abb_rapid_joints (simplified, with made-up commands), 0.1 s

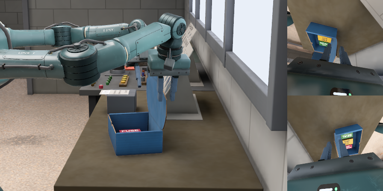R joints 90 27 -73 62 -87 97 -53, 588 -166 986, 0 22 -97, -100 3 1, 24. L joints 86 32 -78 62 -69 82 -63, 592 142 959, -1 -53 -85, 100 -2 0, 28. Torso joints 340. Base. Camera 253 -1442 1305, 20 95 -23, 98 -21 0
T_ROB_R: MoveAbsJ [89.6,27.4,-73.5,61.6,-87.3,97.2,-52.9], v10, fine, tool0;
T_ROB_R: g_MoveTo 24.3;
T_ROB_L: MoveAbsJ [86.3,32.1,-78.1,61.6,-69.4,82.0,-62.9], v10, fine, tool0;
T_ROB_L: g_MoveTo 27.5;
Set_torso [339.5];
Set_base [0.0,0.0,0.0];

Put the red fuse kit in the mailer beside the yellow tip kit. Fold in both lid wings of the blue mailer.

T_ROB_R: MoveAbsJ [88.6,27.6,-73.7,62.3,-87.6,96.2,-52.8], v100, fine, tool0;
T_ROB_R: g_MoveTo 20.3;
T_ROB_L: MoveAbsJ [85.5,31.9,-78.4,62.3,-69.8,80.7,-62.3], v100, fine, tool0;
T_ROB_L: g_MoveTo 23.5;
Set_base [0.0,-0.1,0.0];
